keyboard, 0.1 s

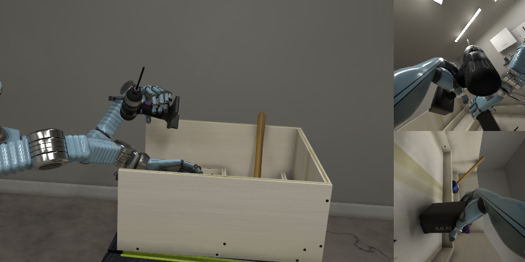R 4 647 1500, 49 73 -48, 77 -10 64, 90, tips 17 34 127, 25 142 127, 6 141 127, -12 141 122, -27 138 107. L -123 440 1685, 24 71 -66, -43 69 59, 49, tips 16 -49 129, 24 -111 128, 6 -119 128, -12 -124 123, -27 -120 107. Camera 766, 2 28 96, 100 -6 0

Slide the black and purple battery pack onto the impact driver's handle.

R> x8 thumb 0 6 1 index 0 -5 1 ring 0 -1 0 little 0 1 0 L> x15
